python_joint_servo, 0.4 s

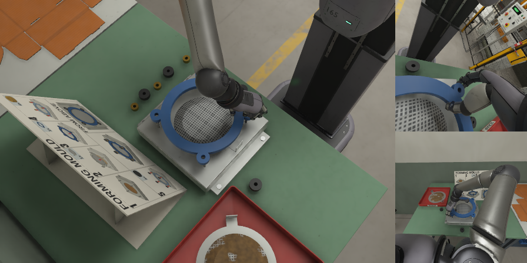R joints 118 30 40 104 -29 -53 -103, 391 -47 104, 6 -5 -100, -70 71 -8, 41, tips 14 11 105, 21 65 105, 5 65 105, -8 36 47. Torso joints 805. Base. Camera 768 176 991, -27 -29 -92, -68 74 -3
arm.servo_j([2.064, 0.521, 0.700, 1.820, -0.505, -0.917, -1.805])
arm.gripper.move(0.041)
arm.move_thumb(0.014, 0.011, 0.105)
arm.move_index(0.021, 0.065, 0.105)
arm.move_middle(0.005, 0.065, 0.105)
arm.move_ring(-0.008, 0.036, 0.047)
torso.move(0.805)
base.move(0.000, 0.000, 0.000)

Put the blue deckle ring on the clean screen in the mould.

arm.servo_j([2.055, 0.511, 0.694, 1.818, -0.515, -0.898, -1.803])
arm.gripper.move(0.026)
arm.move_thumb(0.017, 0.050, 0.092)
arm.move_index(0.018, 0.047, 0.100)
arm.move_middle(0.005, 0.047, 0.099)
